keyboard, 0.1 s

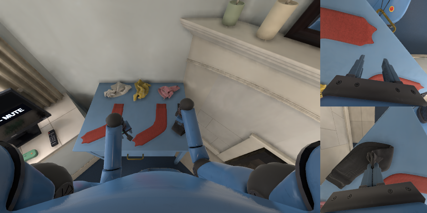R 142 747 363, 0 100 1, -55 1 -83, 6. L -221 736 278, 0 100 7, -83 4 -56, 51. Base. Head 0 56. Camera 979, 0 83 56, 100 0 0

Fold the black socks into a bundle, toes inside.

R> d4 f7 w6 q1
